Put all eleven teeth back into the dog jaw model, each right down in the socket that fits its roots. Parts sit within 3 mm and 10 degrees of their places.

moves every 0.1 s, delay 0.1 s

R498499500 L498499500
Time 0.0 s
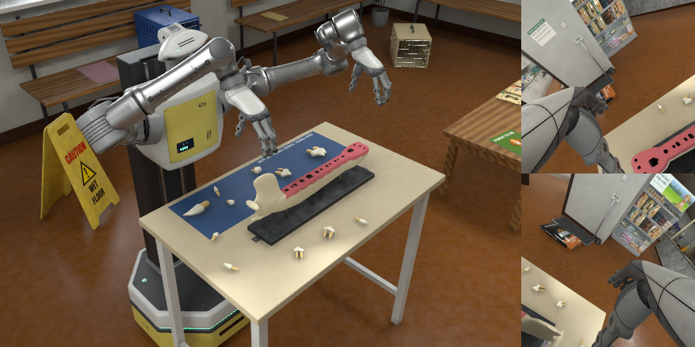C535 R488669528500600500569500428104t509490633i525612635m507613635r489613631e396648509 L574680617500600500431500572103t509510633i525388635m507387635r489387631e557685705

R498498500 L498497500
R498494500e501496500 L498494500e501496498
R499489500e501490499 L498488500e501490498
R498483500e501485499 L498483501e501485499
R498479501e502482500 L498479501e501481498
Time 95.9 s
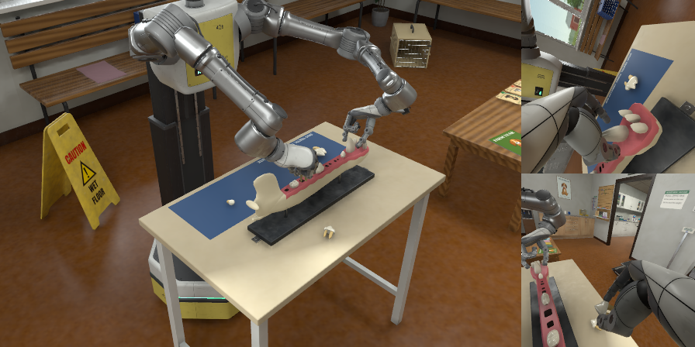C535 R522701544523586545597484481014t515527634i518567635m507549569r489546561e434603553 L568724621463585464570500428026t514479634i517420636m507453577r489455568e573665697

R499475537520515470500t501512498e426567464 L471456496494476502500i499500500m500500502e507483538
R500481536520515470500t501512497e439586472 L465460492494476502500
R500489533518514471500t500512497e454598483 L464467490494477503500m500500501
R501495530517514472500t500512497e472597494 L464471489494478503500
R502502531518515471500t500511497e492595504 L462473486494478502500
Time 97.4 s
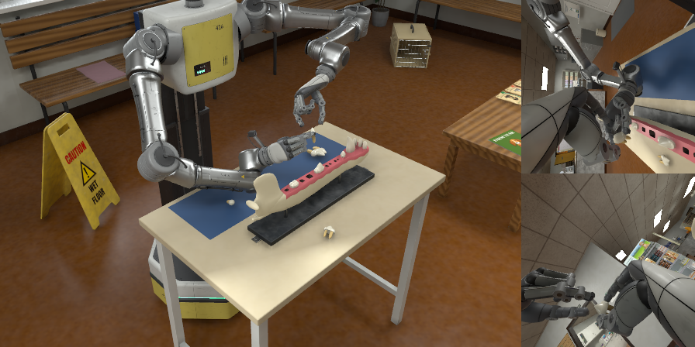C535 R528702591591469527511455411014t515527634i517567635m507549568r488546560e413706560 L530694599512573433599498516027t514479634i516419636m507453580r489457571e577651717

Rt500505499m500499503r501499502
Rt500506499i500495499m500499503r500499503
R499499499t500505499
L499499500
hold
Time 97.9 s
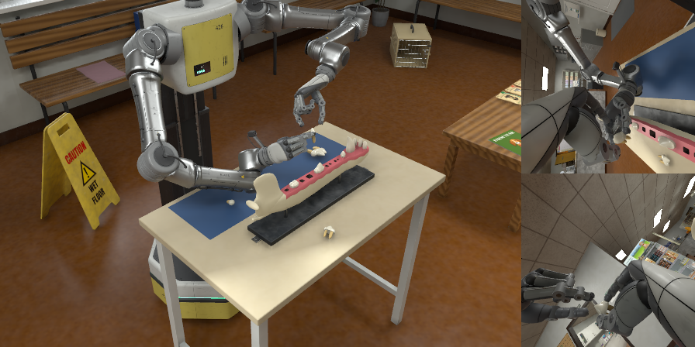C535 R528702591591469527511455411015t515526634i517567636m507547571r489545564e412705560 L530694599512573432599498516027t514479634i516419636m507453580r489457571e577652717

hold
R499499500t500505499m500500501 L499504496499500499500t500498500i500503500
Rt500505499 L500508492t501495500i500506500
Rt500505499 L500510490i500506500
Rt500505499i501494498 L500510491t501496500i500506500
Rt500505499 L500508493t500496500i500506500
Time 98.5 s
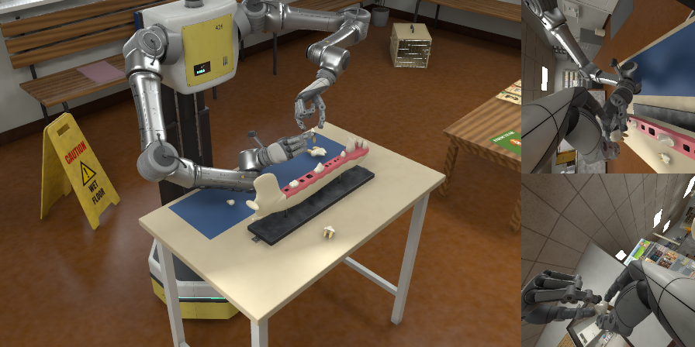C535 R528702590591469527511455411015t515526634i517567636m507547572r489545564e412705560 L530697596513572432599498516021t514476634i516424636m507453580r489457571e577654714

Rt500506499 L500505495t500496500i500506500
Rt500506499 L499502498499500499500t501496500i501506500
Rt499506499 Lt501496500i501506500
Rt499506499 Lt501496500i501506500
Rt499506499 Lt500496500i500506500
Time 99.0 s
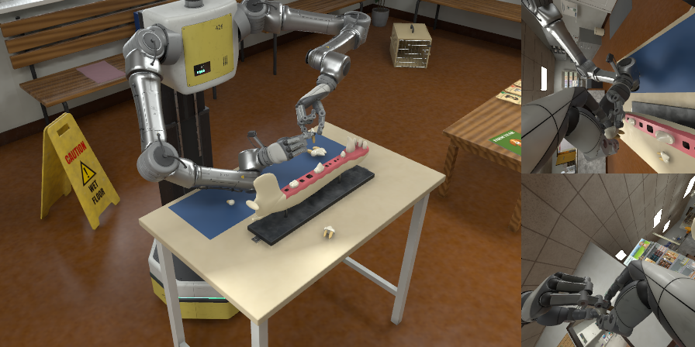C535 R528702590591469527511455411015t515526634i517567635m507547572r489545564e412705560 L531700593513571431599497516011t515470634i517433636m507453580r489457571e576656712

Rt499506499 Lt501496500i501507500
Rt500507499 Lt501496500i500501499
Rt500503499 Lt500496499i500504498
Rt500502500i500497500 Lt501492498i501508497m500500498r500499498
Rt500502500 Lt501488496i502513496m500500496r500500497
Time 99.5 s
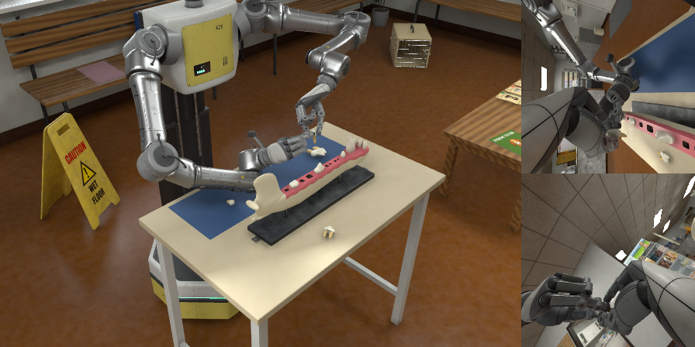C535 R528702590591469527511455411008t515531634i517564634m507547572r489545564e412705560 L531700593513571431599497516005t516467635i517438636m507453580r489457571e576656712

R499500501500501500500t500503499i500496499 Lt501488496r500500497
Rt500504499i500495499 Lt501487496m500500497r500500497
Rt500504499i501495499 Lt501487497m500500497r500500497
R499499500 Lt501488497m500500497r500500497
Rt500504500 Lt501488497m500500497r500500497
